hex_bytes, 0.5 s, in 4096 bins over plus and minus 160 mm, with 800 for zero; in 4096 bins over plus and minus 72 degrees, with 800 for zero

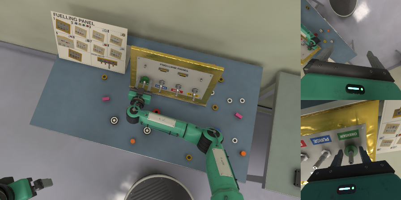R -29 1149 411, 24 31 92, -97 0 26, 52. L -339 691 -80, 0 100 0, -91 0 -43, 110. Base. Camera 1324, 0 97 26, 100 0 0

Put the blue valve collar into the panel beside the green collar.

8B25E64A880D90986C7F580380D801800800800000800800800
